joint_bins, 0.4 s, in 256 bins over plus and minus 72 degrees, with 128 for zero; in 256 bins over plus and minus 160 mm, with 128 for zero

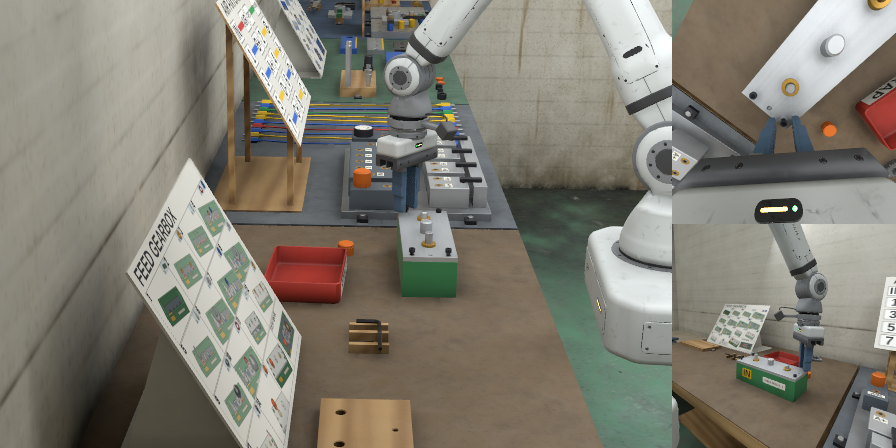R joints 23 24 120 0 36 -166, 469 -171 84, 0 0 -100, 59 81 0, 22. Torso joints 525. Base. Camera 408 1660 672, 9 -94 -33, -99 -10 1

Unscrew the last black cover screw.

128 125 127 128 132 135 52 128 128 128 128
